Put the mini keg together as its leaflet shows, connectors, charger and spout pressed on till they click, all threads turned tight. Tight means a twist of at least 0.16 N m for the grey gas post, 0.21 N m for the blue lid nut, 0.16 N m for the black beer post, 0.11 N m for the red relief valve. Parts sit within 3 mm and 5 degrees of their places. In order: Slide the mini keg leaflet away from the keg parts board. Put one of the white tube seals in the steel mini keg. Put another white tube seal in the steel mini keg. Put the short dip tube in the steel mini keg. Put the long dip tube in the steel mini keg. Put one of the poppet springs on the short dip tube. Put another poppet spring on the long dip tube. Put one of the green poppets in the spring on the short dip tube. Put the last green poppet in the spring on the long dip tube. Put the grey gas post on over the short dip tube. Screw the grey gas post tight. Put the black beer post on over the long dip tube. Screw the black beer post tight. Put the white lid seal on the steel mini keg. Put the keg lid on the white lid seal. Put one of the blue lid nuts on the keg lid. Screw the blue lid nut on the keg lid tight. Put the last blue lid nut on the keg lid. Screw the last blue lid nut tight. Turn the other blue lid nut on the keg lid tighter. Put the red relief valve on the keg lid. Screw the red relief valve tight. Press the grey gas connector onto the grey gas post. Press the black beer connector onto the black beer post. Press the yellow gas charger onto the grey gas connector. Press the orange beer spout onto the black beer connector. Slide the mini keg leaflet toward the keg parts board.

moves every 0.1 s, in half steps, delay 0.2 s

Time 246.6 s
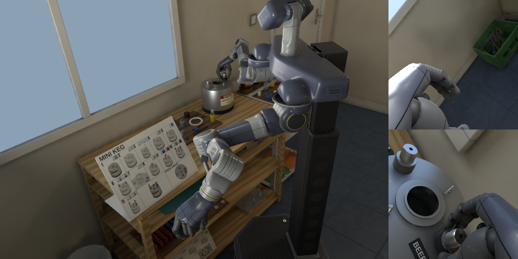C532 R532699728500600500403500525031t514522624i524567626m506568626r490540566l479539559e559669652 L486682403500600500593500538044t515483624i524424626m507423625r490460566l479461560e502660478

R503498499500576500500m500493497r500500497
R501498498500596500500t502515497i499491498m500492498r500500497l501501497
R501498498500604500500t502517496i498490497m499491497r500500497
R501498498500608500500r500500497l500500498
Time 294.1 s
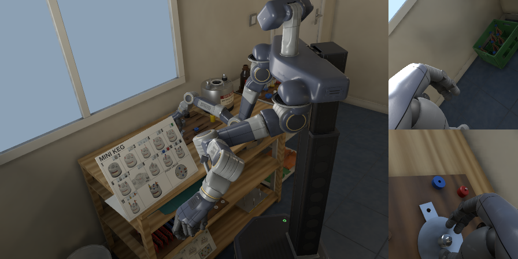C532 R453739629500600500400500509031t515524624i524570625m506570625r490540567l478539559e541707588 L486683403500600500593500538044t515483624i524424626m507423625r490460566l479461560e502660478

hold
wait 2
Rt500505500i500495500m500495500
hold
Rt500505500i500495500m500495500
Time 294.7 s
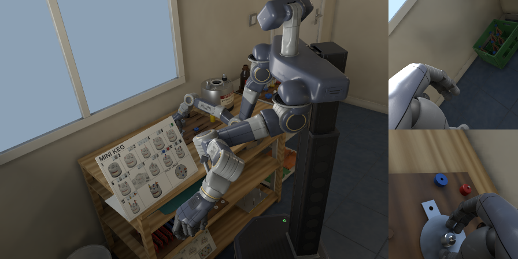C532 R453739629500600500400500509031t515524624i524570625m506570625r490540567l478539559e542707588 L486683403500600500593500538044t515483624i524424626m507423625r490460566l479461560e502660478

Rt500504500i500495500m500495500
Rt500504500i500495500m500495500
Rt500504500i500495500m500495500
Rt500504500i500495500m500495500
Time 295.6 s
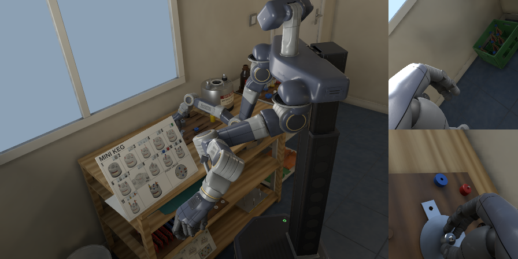C532 R453740629500600500400500509012t516533624i524560625m506560625r490540564l479539558e542707588 L486683403500600500593500538044t515483624i524424626m507423625r490460566l479461560e502660478

Rr500500497l501500498
Rr500500497l500500498
Rr500500497l500500498
R502486501
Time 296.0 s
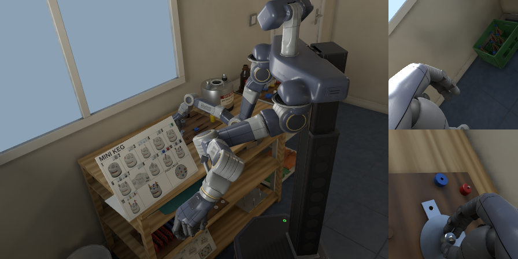C532 R453740629500600500400500509012t516533624i524560625m507560625r490540560l479540555e542707588 L486683403500600500593500538044t515483624i524424626m507423625r490460566l479461560e502660478

R502466501500502500500r500501497l500501498
R504436506499504502500
R510410511500506500500e469488501
R519398522500512500500r500501499l500501498e461484504
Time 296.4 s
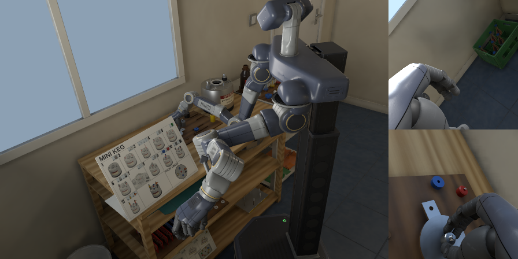C532 R454730630500600500401500511012t516533624i524560626m507560625r490541558l478541552e540706588 L486683403500600500593500537044t515483624i524424626m507423625r490460566l479461560e502660478

R529400533500518500500
R540412547500526500500
R547426557498532499500r499501499
R550442563498534499500
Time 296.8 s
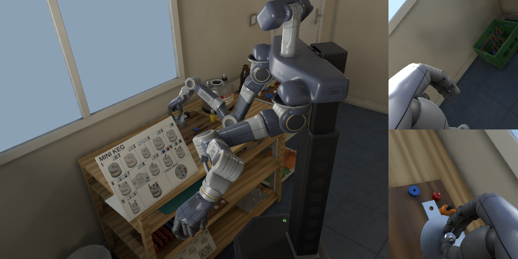C532 R460711638500600500404499527012t516533624i524560626m507560625r490542557l478542551e533703590 L486683403500600500593500538044t515483624i524424626m507423625r490460566l479461560e502660478

R550454563500536500500
R552462564500536500500
R552464564500536500500
R552466564500536500500
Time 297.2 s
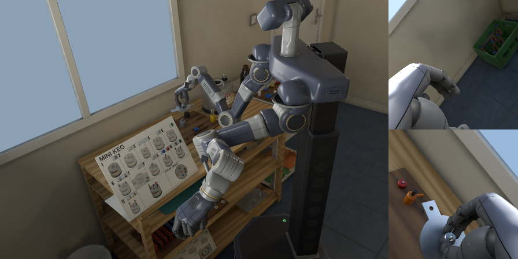C532 R471701652500600500415500552012t516533624i524560626m507560625r490542556l478542551e529701594 L486683403500600500593500538044t515483624i524424626m507423625r490460566l479461560e502660478

R552464564500534500500
R552464564501534498500
R550464563501536498500
R551464561500536500500
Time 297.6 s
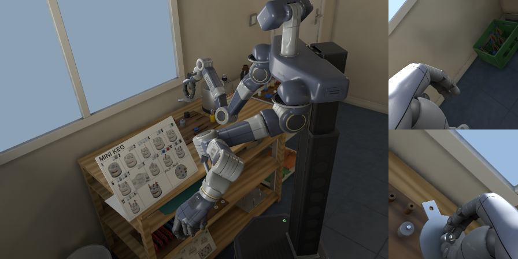C532 R482694666500600500432500573012t516534624i524560626m507560625r490542556l478542551e525697599 L486683403500600500593500538044t515483624i524424626m507423625r490460566l479461560e502660478

R551464561500534500500
R550464563500534500500
R552464564500536500500
R553464562502536501500
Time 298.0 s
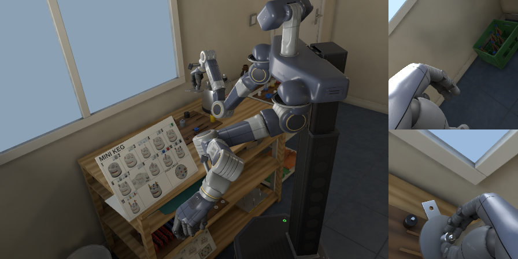C532 R491688679499600499450500587012t516534624i524560626m507560625r490542556l478542551e521692607 L486683403500600500593500538044t515483624i524424626m507423625r490460566l479461560e502660478

R551464561503536499500
R551464561501536498500
R553464562500534500500t500518493m499490495r500501500
R553464562502534501500
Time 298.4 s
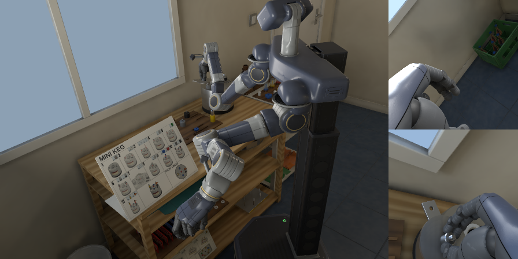C532 R503680694500600499479501598012t516534624i524560626m507560625r490542556l478542551e519685616 L486682403500600500593500538044t515483624i524424626m507423625r490460566l479461560e502660478

R551464561502536501500
R551478561500536500500
R551500561501534498500
R542528548503528499500
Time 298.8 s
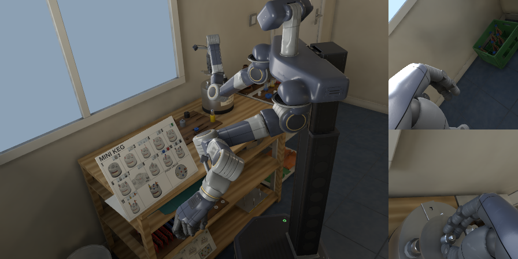C532 R513675707499600499503501600012t515533624i524560626m506560625r490543556l478542551e519677626 L486682403500600500593500538044t515483624i524424626m507423625r490460566l479461560e502660478

R525556527502516501500
R511560509500508500500
R504540500
R503520497
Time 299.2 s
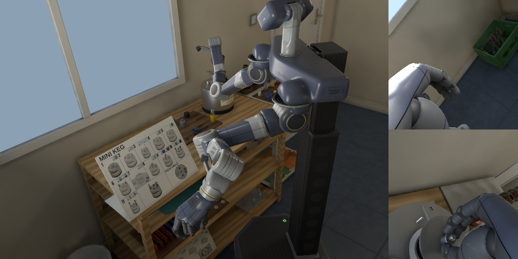C532 R519685714499600499517501599012t515533624i524560626m506560625r490543556l478542551e522680627 L486682403500600500593500538044t515483624i524424626m507423625r490460566l479461560e502660478

R503510497
R501502498
R501498498
hold
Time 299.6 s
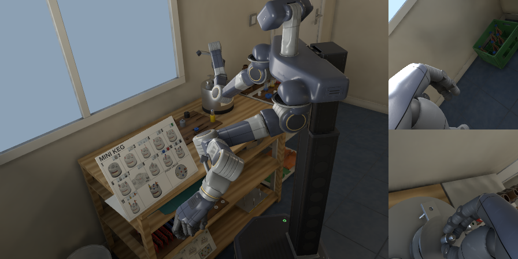C532 R519689714500600500517501598012t515533624i524560626m506560625r490543556l478542551e523682626 L486682403500600500593500538044t515483624i524424626m507423625r490460566l479461560e502660478

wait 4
R503494495
hold
hold
hold
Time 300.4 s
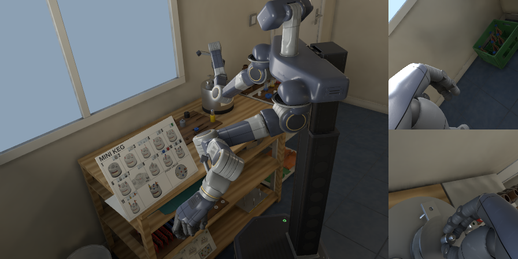C532 R519689714500600500517500598012t515533624i524560626m506560625r490543556l478542551e523682626 L486682403500600500593500538044t515483624i524424626m507423625r490460566l479461560e502660478

R502500496504498500500
R502502496508496502500
R503504495508496502500t501518494
R502506496506498501500
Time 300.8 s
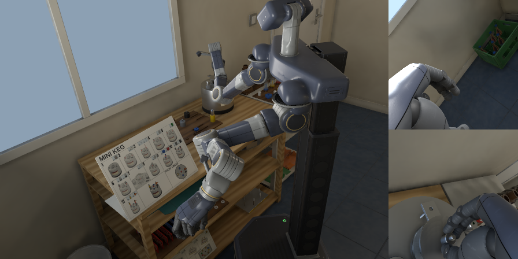C532 R519690714499600502516498599012t515533624i524560626m506560625r490543556l478542551e524684624 L486682403500600500593500538044t515483624i524424626m507423625r490460566l479461560e502660478

R502510496
R503512499
R503516499
R503518497
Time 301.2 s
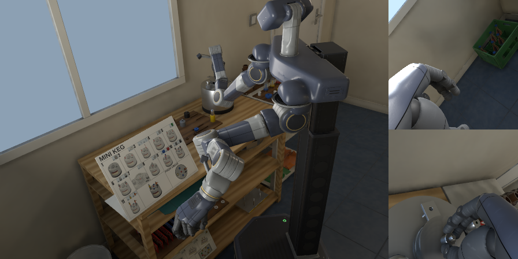C532 R519692714499600505515495599012t515533624i524560626m506560625r490543556l478542551e525686622 L486682403500600500593500538044t515483624i524424626m507423625r490460566l479461560e502660478

R502512496
R503506499
hold
hold
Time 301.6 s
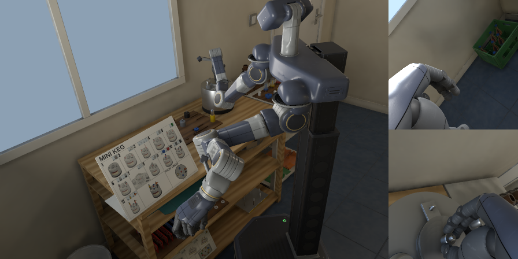C532 R519696714499600505515495599012t515533624i524560626m506560625r490543556l478542551e526688621 L486682403500600500593500538044t515483624i524424626m507423625r490460566l479461560e502660478

hold
R502498496t501509497i499495498m499495498
Rt499500500i500499500m500499500
Rt500498500i500501500m500501500
Rt500497500i500503500m501503500
Rt500497500i500504500m500504500
Rt500493500i500509500m500508500r500499502l500499501
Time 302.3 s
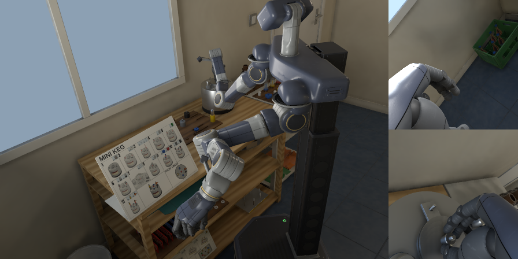C532 R519696714499600505515495599016t515531624i524561626m506562626r490543556l478542551e526688621 L486682403500600500593500538044t515483624i524424626m507423625r490460566l479461560e502660478

Rt500492500i500510500m500509500r500500504l501497503
Rr500499504l501498505
Rt500496500i500503500r500499503
Rr500497504l500500502
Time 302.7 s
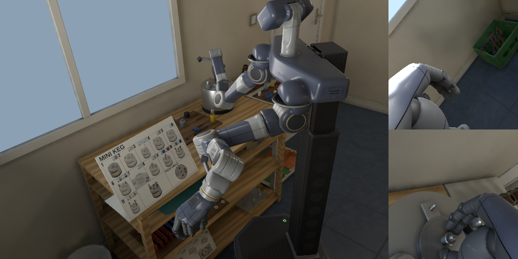C532 R519696714499600505515495599032t515524624i524571626m506571625r490543559l478540553e526688621 L486683403500600500593500538044t515483624i524424626m507423625r490460566l479461560e502660478

R503486499r500498505l500500503
R503466499r500499503
R493450490500496500500r500500502l500500503
R479442473500490500500r500500501
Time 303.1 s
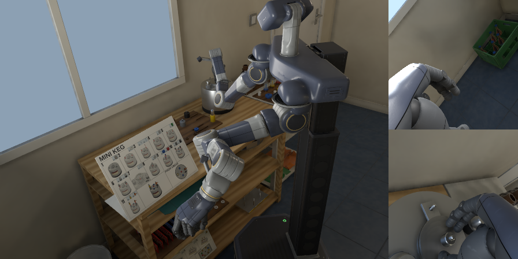C532 R519693714499600505515495599036t515521624i524572626m507572625r490540565l478539558e525687622 L486682403500600500593500538044t515483624i524424626m507423625r490460566l479461560e502660478

R458454452500482500500
R438480434498476499500l501500501
R429500424498472499500
R427506420498470499500e487520446
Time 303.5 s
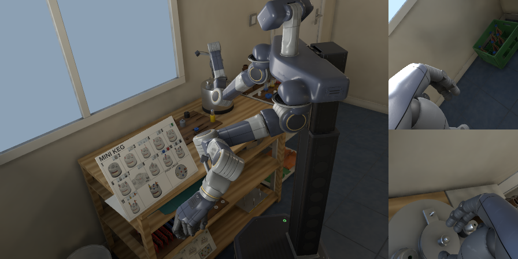C532 R512684706499600505505495600036t515521624i524572626m507572625r490540566l478539559e521685619 L486682403500600500593500538044t515483624i524424626m507423625r490460566l479461560e502660478

R427506418498470499500
R427506420498472499500
R427506420498472499500
R427506420498470499500
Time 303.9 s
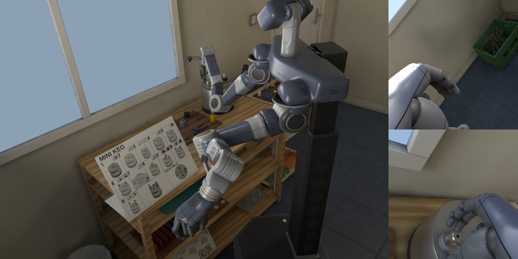C532 R495686689499600504483496598036t515521624i524572626m507572625r490540566l479539560e520689608 L486683403500600500593500538044t515483624i524424626m507423625r490460566l479461560e502660478

R427506420498470499500
R426506422498472499500
R426506422498472499500
R427506420497470501500
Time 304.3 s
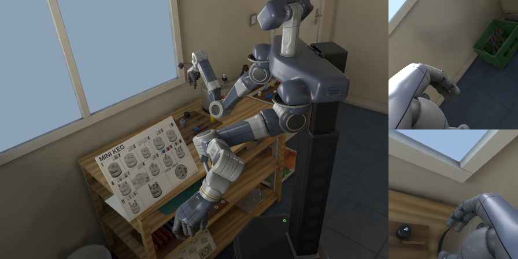C532 R479687671499600503462497592036t515521624i524572626m507572625r490540566l479539560e519692600 L486683403500600500593500538044t515483624i524424626m507423625r490460566l479461560e502660478

R428506421499470502500
R428506423500470500500
R426506422498472499500
R427506420498472499500
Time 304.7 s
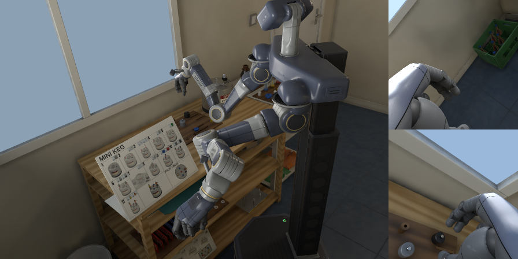C532 R462689653499600502442497582036t515521624i524572626m507572625r490540566l479539560e518692593 L486683403500600500593500538044t515483624i524424626m507423625r490460566l479461560e502660478

R427508420498470499500
R426512422497470501500
R430522426499472502500
R434536428500474500500
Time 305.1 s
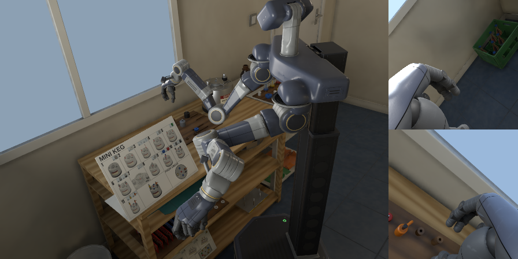C532 R444691634500600501424499565036t515521624i524572626m507572625r490540566l479539560e516690588 L486683403500600500593500538044t515483624i524424626m507423625r490460566l479461560e502660478

R441556436500476500500
R451574449499480502500
R465590462497486501500
R478602477499492502500
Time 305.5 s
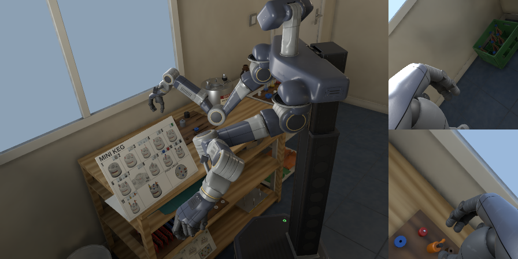C532 R430703619500600501413500550036t515521624i524572626m507572625r490540566l479539560e517691585 L486683403500600500593500538044t515483624i524424626m507423625r490460566l479461560e502660478

R490604489499494502500
R499600497
R504582502
R504556502
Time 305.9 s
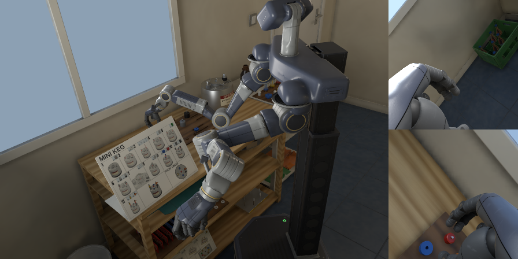C532 R427723616501600500411501545036t515521624i524572626m507572625r490540566l479539560e522696584 L486683403500600500593500538044t515483624i524424626m507423625r490460566l479461560e502660478

R502532501
R502518501
R502508501
hold
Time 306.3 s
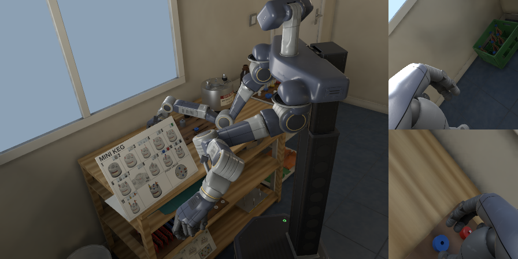C532 R427734616500600500411500545036t515521624i524572626m507572625r490540566l479539560e525698585 L486683403500600500593500538044t515483624i524424626m507423625r490460566l479461560e502660478

hold
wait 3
R503500503
hold
hold
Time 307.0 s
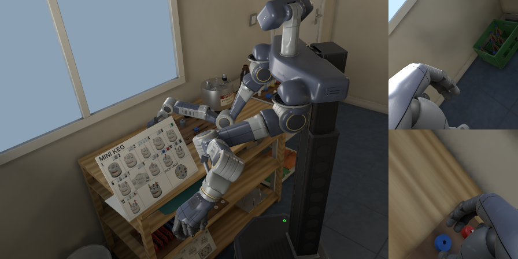C532 R427735616500600500411500546036t515521624i524572626m507572625r490540566l479539560e525698585 L486683403500600500593500538044t515483624i524424626m507423625r490460566l479461560e502660478

hold
R502510501
R502522501500502500500
R502524501
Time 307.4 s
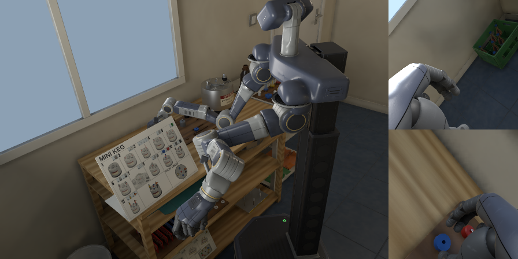C532 R427736616500600500411500545036t515521624i524572626m507572625r490540566l479539560e525698585 L486683403500600500593500538044t515483624i524424626m507423625r490460566l479461560e502660478

R502518501
R502512501
R502506501
R502502501
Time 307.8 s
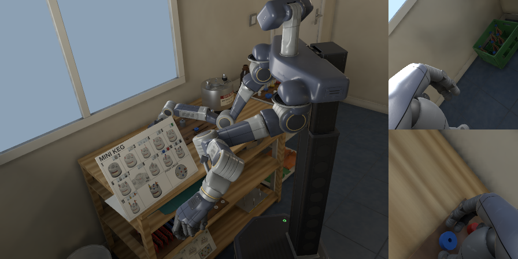C532 R427741616500600500411500546036t515521624i524572626m507572625r490540566l479539560e525698585 L486683403500600500593500538044t515483624i524424626m507423625r490460566l479461560e502660478

hold
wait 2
Rt500504501i500493500m500495500
hold
Rt500505500i500493500m500495500
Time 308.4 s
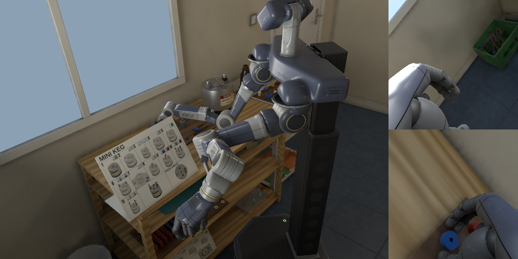C532 R427741616500600500411500546036t515521624i524572626m507572625r490540566l479539560e526698585 L486683403500600500593500538044t515483624i524424626m507423625r490460566l479461560e502660478

Rt500506500i500493500m500495500
Rt500506500i500493500m500495500
Rt500503500i500497500m500495500
Rt500505499i499496499m500498499
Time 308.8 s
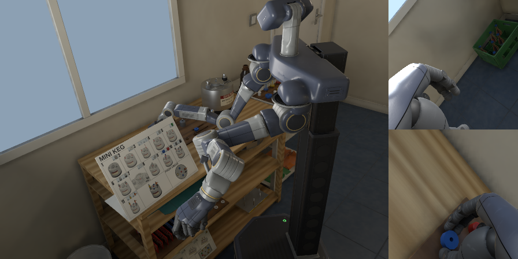C532 R427741616500600500411500546022t515527625i524563626m507565626r490540566l479539560e526698585 L486683403500600500593500538044t515483624i524424626m507423625r490460566l479461560e502660478

Rt501511497i499494498m500496498r500501498l500500498
Rt502517495i498491497m499494497r500500497
Rt502518495i498491497m499493497r500500497l501500497
Rt502518495i498490497m499491497r500500497
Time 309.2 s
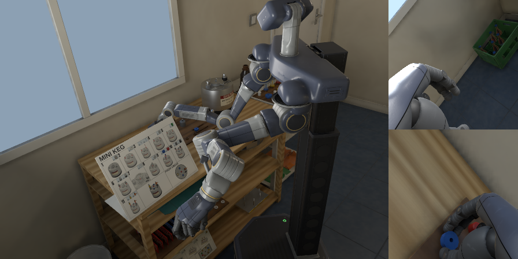C532 R427741616500600500411500546021t515528625i524562626m507564625r490540565l479539559e526698585 L486683403500600500593500538044t515483624i524424626m507423625r490460566l479461560e502660478

Rr500500497l501501497
Rr500500497
Rm500492497r500500497l500500498
Rr500501497l500500498
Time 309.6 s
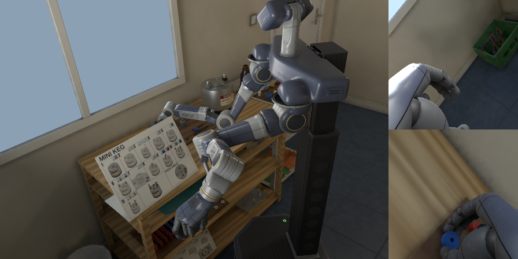C532 R427741616500600500411500546019t514528625i524561626m506564625r490540561l479540555e526698585 L486683403500600500593500538044t515483624i524424626m507423625r490460566l479461560e502660478

R504486502
R505466503r500501498l500501498
R517444512500496500500
R537428530500492500500
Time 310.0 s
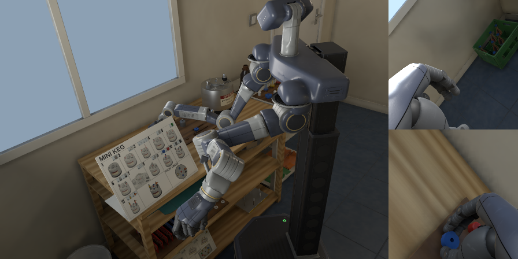C532 R427739616500600500411500546019t514528625i524561626m506564625r490541558l479540553e525698585 L486683403500600500593500538044t515483624i524424626m507423625r490460566l479461560e502660478

R557430548500488500500r499501499l500501499
R572448559500484500500
R581462568500482500500
R583466569498482499500r500502499
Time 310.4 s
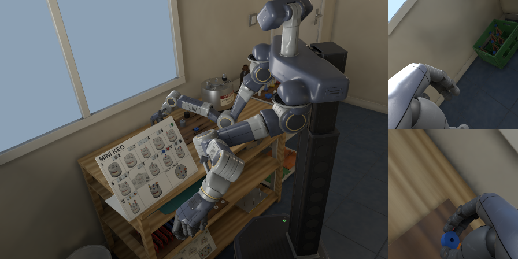C532 R436725624500600501408499540019t514528625i524561626m506564625r490542557l478541552e529701588 L486683403500600500593500537044t515483624i524424626m507423625r490460566l479461560e502660478

R583466569498482499500
R583468569500482500500
R583468569501482498500
R583466569498482499500
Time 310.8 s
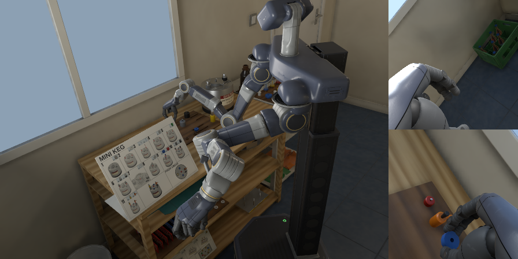C532 R456717641499600500403499525019t514528625i524561626m506564625r490543556l478542551e533703593 L486683403500600500593500538044t515483624i524424626m507423625r490460566l479461560e502660478

R583466569498482499500
R583468569500482500500
R581468568500482500500e486480549
R581466568501482498500
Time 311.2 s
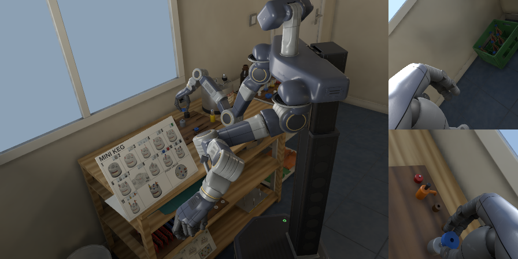C532 R473710656499600500401499512019t514528625i524561626m506564625r490543556l478542551e533701602 L486683403500600500593500538044t515483624i524424626m507423625r490460566l479461560e502660478

R582466566501482498500
R584468567498482499500
R580468565498482499500
R575468563500484500500
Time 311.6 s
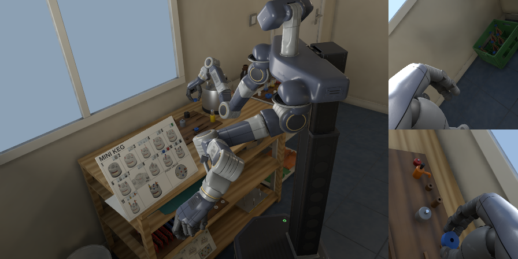C532 R491703671500600500400500498019t514528625i524561626m506564625r490543556l478542551e532695616 L486683403500600500593500538044t515483624i524424626m507423625r490460566l479461560e502660478

R571468561500484500500e551476576
R572470559500484500500e595480585
R576472559501484498500e609474583
R581470564500484500500e600460575
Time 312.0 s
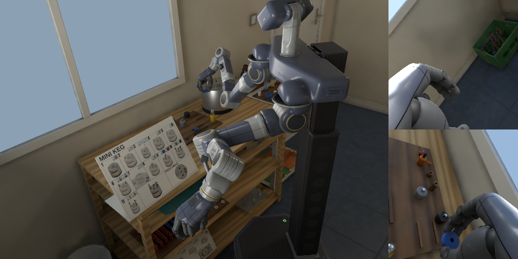C532 R506696685500600500401500485019t514528625i524561626m506564625r490543556l478542551e543689633 L486683403500600500593500537044t515483624i524424626m507423625r490460566l479461560e502660478

R583468564499484502500e588446567
R576470559500484500500e572440555
R565474550502486501500e553444542
R540490532502492501500e531466523
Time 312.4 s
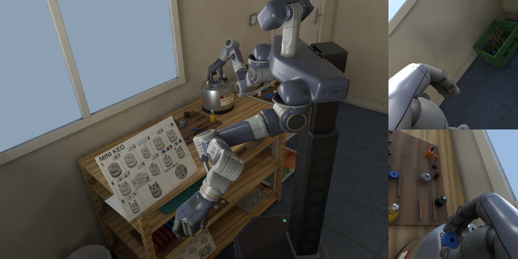C532 R522691697500600500403500474019t514528625i524561626m506564625r490543556l478542551e562678648 L486682403500600500593500538044t515483624i524424626m507423625r490460566l479461560e502660478

R520504514
R507510503
R503508499
Rt504518495
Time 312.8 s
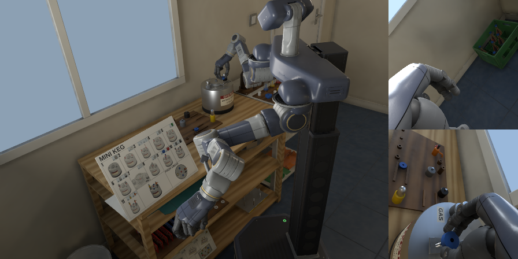C532 R529690704500600500405500469019t514528625i524561626m506564625r490543556l478542551e567674651 L486682403500600500593500538044t515483624i524424626m507423625r490460566l479461560e502660478

hold
hold
R503498499500498500500
R503500499
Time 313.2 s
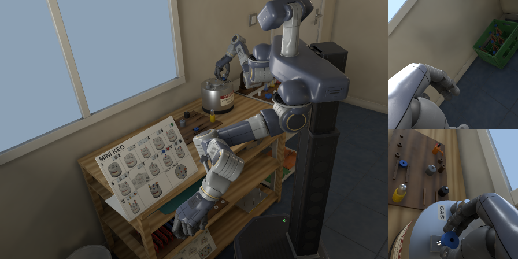C532 R529691704500600500405500469019t515528625i524561626m506563625r490543556l478542551e567674650 L486682403500600500593500537044t515483624i524424626m507423625r490460566l479461560e502660478

R502506496
R503514495
R504518495
R503518497
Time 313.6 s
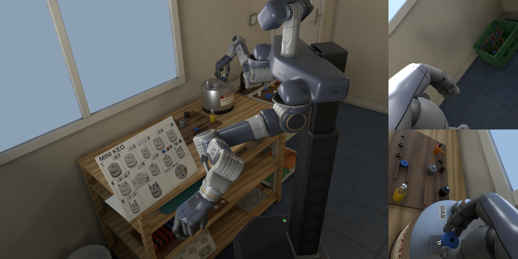C532 R529692704500600500405500468019t515528625i524561626m506563625r490543556l478542551e567675650 L486682403500600500593500538044t515483624i524424626m507423625r490460566l479461560e502660478

R503514499
R501510498t501518495
hold
hold
